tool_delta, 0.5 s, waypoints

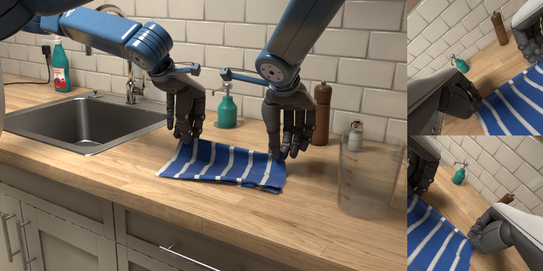R 173 384 973, 0 100 2, 35 -2 94, 0, tips 21 62 175, 33 75 179, 5 72 179, -18 70 173, -39 73 155. L -38 380 1069, 1 100 1, -47 1 -88, 0, tips 22 -59 176, 33 -76 179, 4 -70 178, -18 -70 173, -39 -73 155. Camera 1347, 0 33 94, 100 0 0

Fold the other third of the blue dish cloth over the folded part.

R502457480t505533484i495477490m502487493r500500500l500500500 L506552477500500500501t504461481i496522490m502512494r500499500l500500500
